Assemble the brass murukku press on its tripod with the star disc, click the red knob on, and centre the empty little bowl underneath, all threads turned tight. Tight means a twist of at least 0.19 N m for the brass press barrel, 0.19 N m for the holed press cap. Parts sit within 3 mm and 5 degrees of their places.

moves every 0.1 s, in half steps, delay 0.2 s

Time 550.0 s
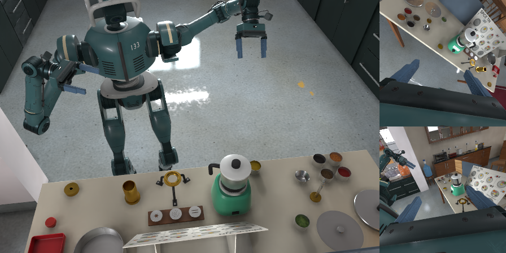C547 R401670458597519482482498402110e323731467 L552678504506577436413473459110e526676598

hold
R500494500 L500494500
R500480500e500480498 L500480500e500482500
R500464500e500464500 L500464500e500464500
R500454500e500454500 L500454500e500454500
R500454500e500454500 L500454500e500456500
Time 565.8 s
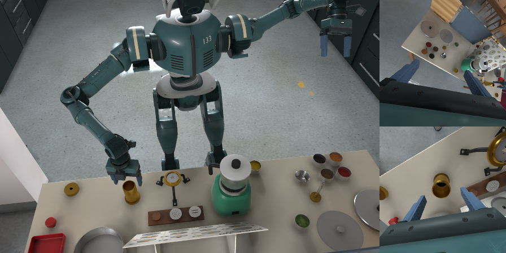C547 R426752403500600500600500490085e378693460 L626666485502577436411473464110e606664581

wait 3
R500522504
R497544508500500500481
R497554506
R500550502
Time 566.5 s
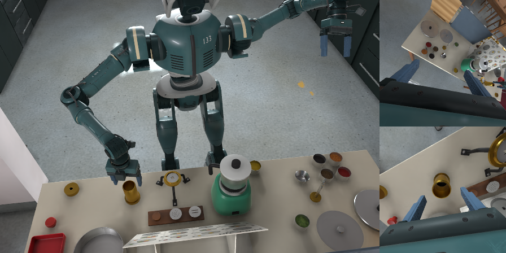C547 R426754403500600500600500491085e378694460 L626666485502577436411473464110e606664581

R502538500
R500526500
R500512500
R500504500
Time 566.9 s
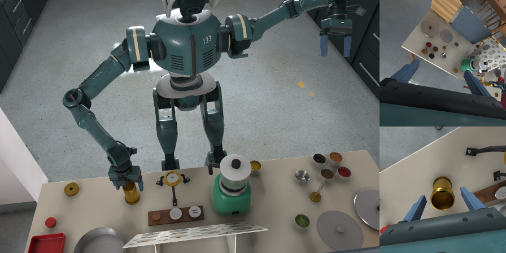C547 R426764404500600500600500491080e379697461 L626666485502577436411473464110e606664581

hold
hold
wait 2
R500500500500500500476
hold
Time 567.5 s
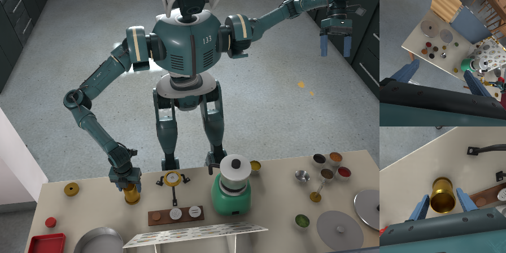C547 R426766404500600500600500491066e379698461 L626666485502577436411473464110e606664581

hold
hold
hold
hold
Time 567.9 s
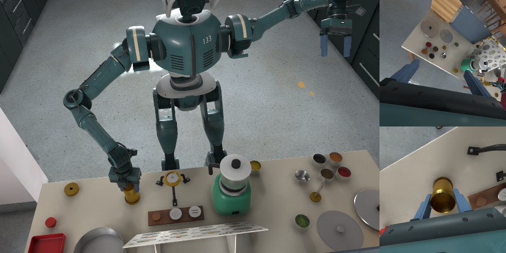C547 R426765404500600500600500491051e379698461 L626666485502577436411473464110e606664581

R500490500
R500472500
R500456500
R500448500
R500458500
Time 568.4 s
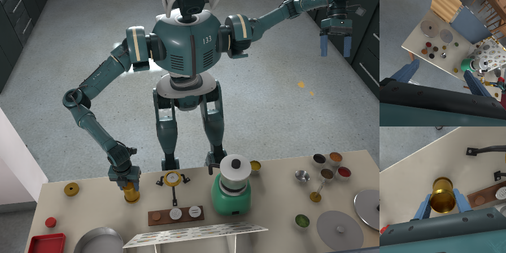C547 R426762404500600500600500491051e379697461 L625666485502577436411473464110e606664581

R500478500
hold
hold
R522478500500488500500
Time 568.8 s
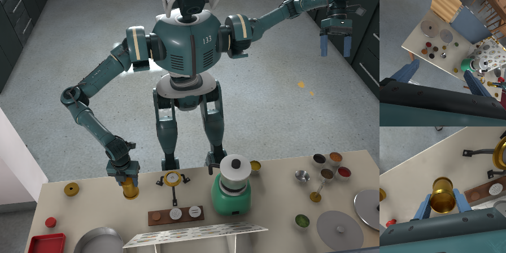C547 R426756404500600500600500491051e378694461 L626666485502577436411473464110e606664581

R546456498500474500500
R564442498498466502500
R570440500498462502500
R574442503500460500500
R576446503500460498500
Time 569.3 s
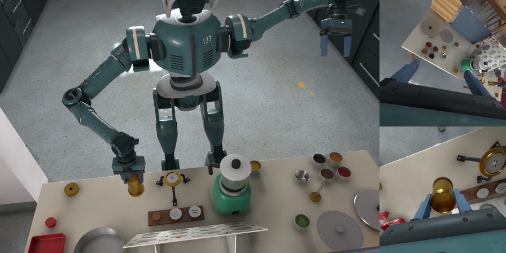C547 R434748404500600500600500506051e381693457 L626666485502577436411473464110e606664581

R582456507500462500500
R585470510500462500500
R589490516500462500500
R587504518500464500500
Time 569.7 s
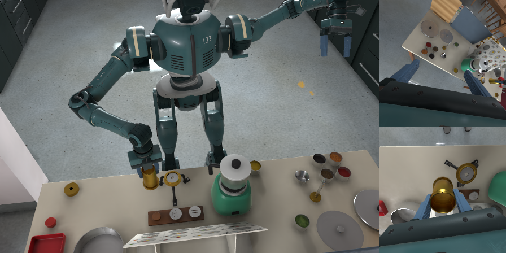C547 R451737404500600500594500535051e391691449 L625666485502577436411473464110e606664581

R575514517500468500500
R559516515500474498500
R533510511500484498500
R512502503
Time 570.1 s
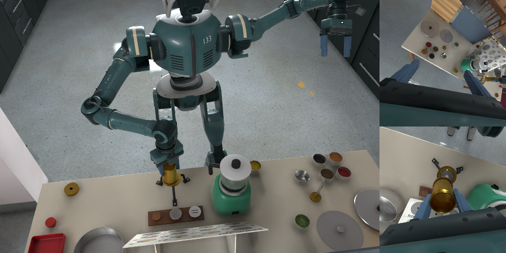C547 R469738407499600500581501559051e404692443 L626666485502577436411473464110e606664581

hold
hold
hold
hold
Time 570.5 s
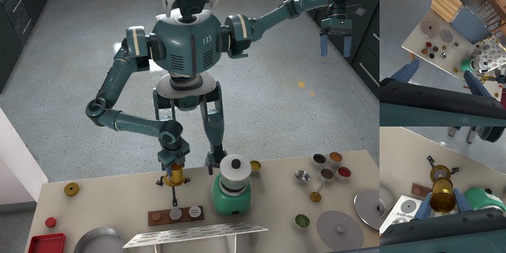C547 R473739408500600500577500564051e407693442 L626666485502577436411473464110e606664581

hold
R482500519
R469504533
R471512528
R487518515
R495520506
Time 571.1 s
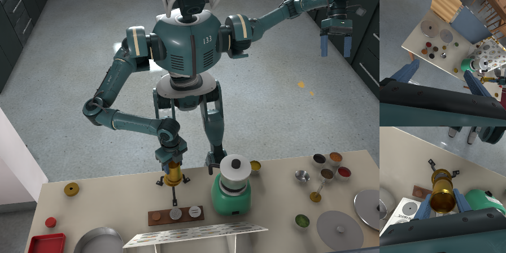C547 R470740412500600500577500564051e402693444 L626666485502577436411473464110e606664581

R500518502
R500512500
hold
hold
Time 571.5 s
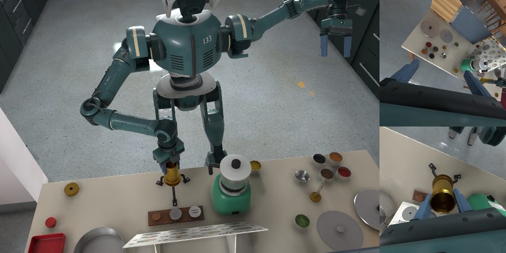C547 R468744414500600500577500564051e400695445 L626666485502577436411473464110e606664581

hold
R500502502500508500500
R500502502500546500500
R500502500502588498500
R500502500502608498500
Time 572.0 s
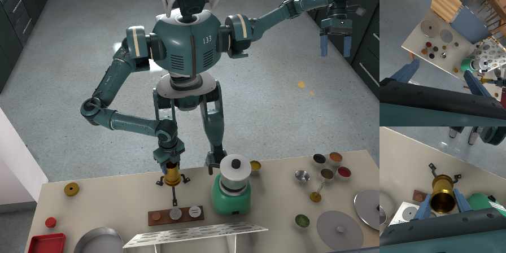C547 R468744414499600499578501563051e401695445 L626666485502577436411473464110e606664581

R500502500502612498500
R498502500502614498500
R498502500502614498500
R498502500502612498500
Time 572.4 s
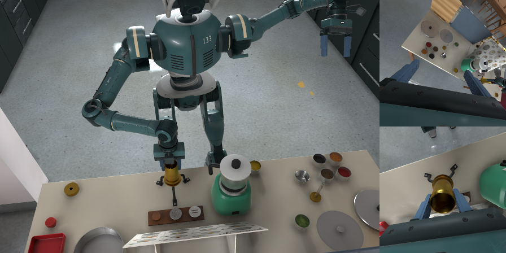C547 R468744414499600499600501495051e401697446 L626666486502577436411473464110e606664581

R498500500502612498500
R498500500502614498500
R496500500500614500500
R496500500500612500500e505524508
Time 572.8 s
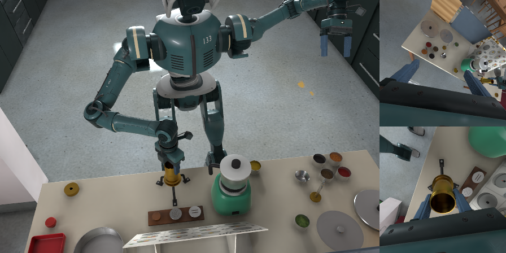C547 R469744414500600500564500423051e402700446 L626666485502577436411473464110e606664581

R496500502502612500500e501514506
R496500502502612500500e496500502
R496500502502612500500
R496500502502612500500e498502502
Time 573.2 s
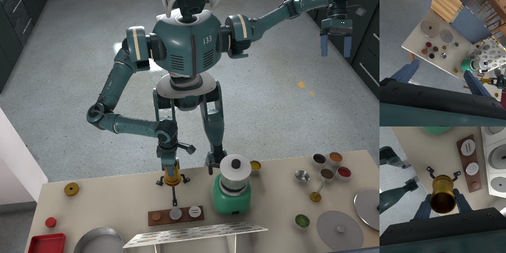C547 R469744414500600499485499401051e403704448 L626666485502577436411473464110e606664581

R496500502502612498500e498498500
R496500502502612498500
R498500504502612498500e496496500
R498500504502612498500
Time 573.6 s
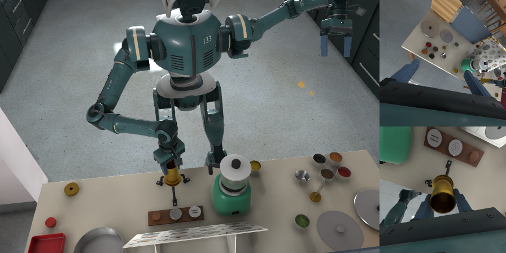C547 R469745414500600499417499444051e403704448 L626666485502577436411473464110e606664581

R498500504502614498500
R498500504502612498500e496498502
R498498504502612498500
R500498504502612496500e496500502
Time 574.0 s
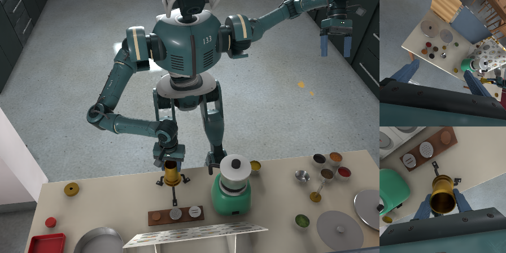C547 R468745414499600499403499525051e403705448 L626666485502577436411473464110e606664581

R500498502502612496500e494496499
R500498502500612498500
R500498502500606498500
R500498502500566498500
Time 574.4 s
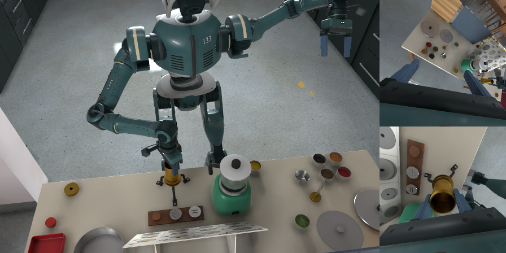C547 R468745414499600499453500588051e403704448 L626666485502577436411473464110e606664581

R500498502500524498500
hold
hold
R500500502500498500511
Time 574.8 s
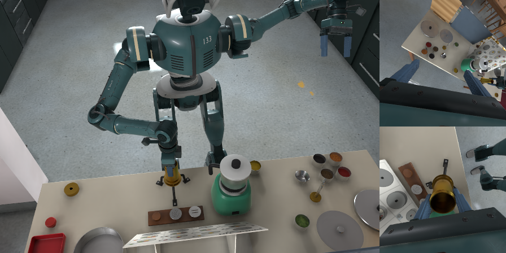C547 R468745414499600499502501600051e404706448 L626666485502577436411473464110e606664581

hold
hold
hold
R500500498500492498500
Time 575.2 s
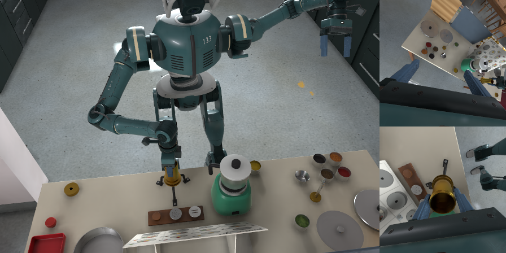C547 R468745414499600500502500600060e404706448 L626666485502577436411473464110e606664581

R500500498500454498500
R500500500498412500500
R500498500498392500500
R500500500500390500500
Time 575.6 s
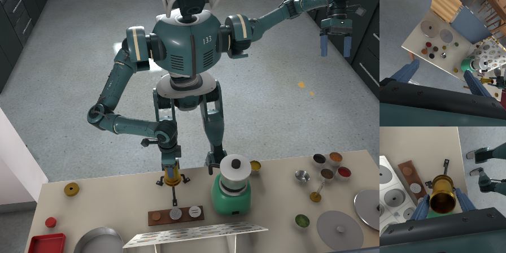C547 R468745414500600500488500599062e403705448 L626666485502577436411473464110e606664581

R500500500500388500500
R500500502498388500500
R500500500498388500500
R500500500500390500500
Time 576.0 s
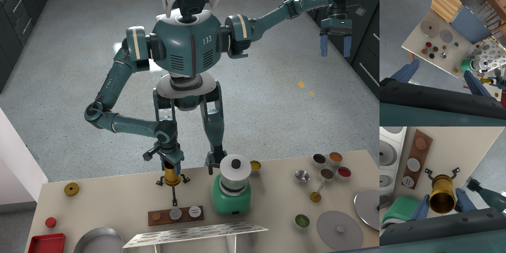C547 R468745414500600500420500559062e402701447 L626666485502577436411473464110e606664581

R500500500500390500500
R500500500498388500500
R500498500500388500500
R500498500500388500500
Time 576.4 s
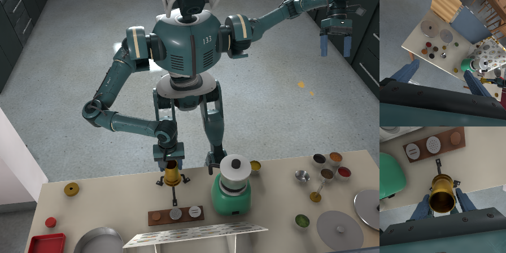C547 R468745414500600500402500481062e401698446 L626666485502577436411473464110e606664581

R502500500500388498500
R502500500500390498500
R500500500498388500500
R500500500498388500500
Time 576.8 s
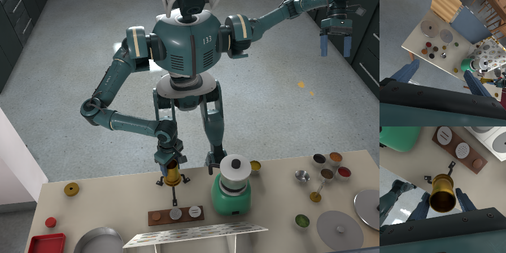C547 R468745414500600500448500415062e400695445 L626666485502577436411473464110e606664581

R500500500500388500500
R500500500500390500500
R500500500500390500500
R500500500500388500500
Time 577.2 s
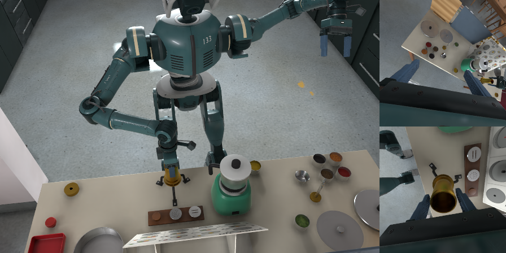C547 R468745414500600500528500404062e400692445 L626666485502577436411473464110e606664581

R500500500500388500500
R500500502500388498500
R500500500500390498500
R498500500498388500500
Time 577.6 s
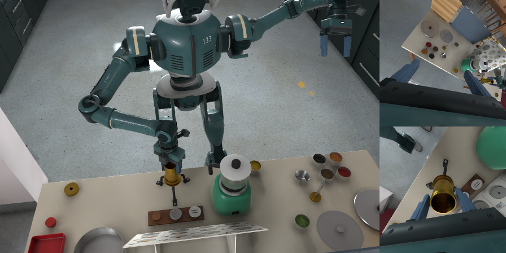C547 R468745414499600500589501455062e400690444 L626666485502577436411473464110e606664581

R500500500498388500500
R500498500500396500480
R500500500500436500500
R500500500500476500500
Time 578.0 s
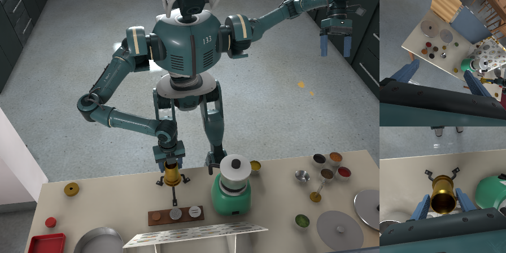C547 R468745414500600499593500536062e399688444 L626666485502577436411473464110e606664581

hold
R500500500500508500500
R500500500500546500500
R500500500500588500500
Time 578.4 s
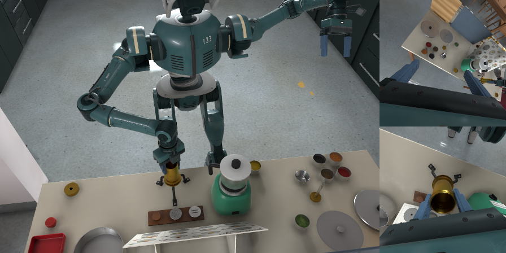C547 R468744414499600499579501561052e400687444 L626666485502577436411473464110e606664581

R500500500502608500500
R500500500502610500500
R500500500500612500500
R498500500500612500500
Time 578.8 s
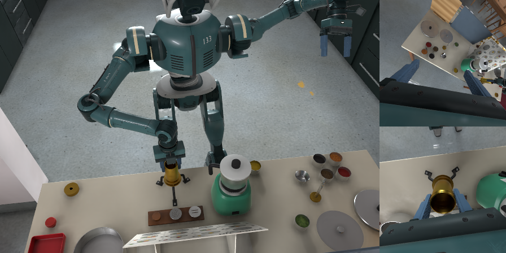C547 R468744414499600500599501512052e400689444 L626666485502577436411473464110e606664581

R498500500500612500500
R498500500502612500500e498504502
R496500500502612500500
R496500502502612500500
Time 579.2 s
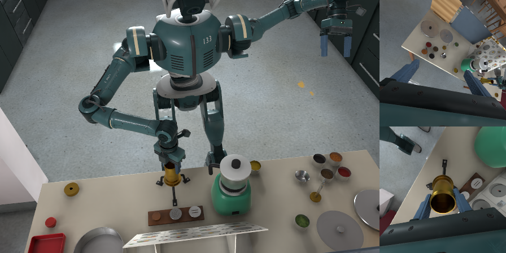C547 R469745414500600500576500435052e400691444 L626666485502577436411473464110e606664581

R496500502502612500500
R496500502502612500500
R496500502502610500500
R496500504502610500500
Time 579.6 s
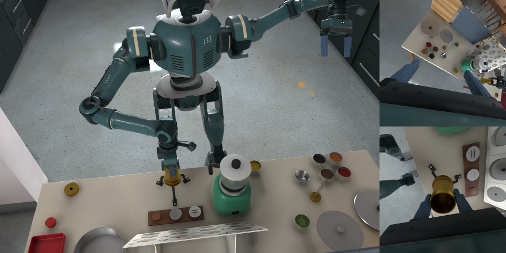C547 R469745414500600499503499400052e400693445 L626666485502577436411473464110e606664581

R496500504502612500500
R496500504504612500500
R496500504504612498500
R497500506502612498500
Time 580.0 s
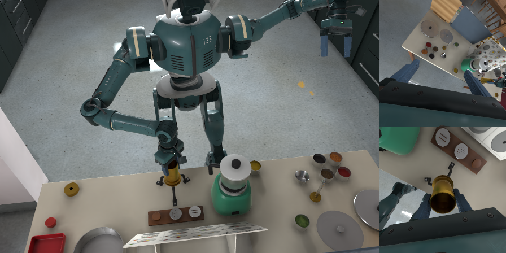C547 R469745413500600498429499430052e401695445 L626666485502577436411473464110e606664581

R497500506502612498500
R497500506502610498500
R497500506502610498500
R500500504502610498500
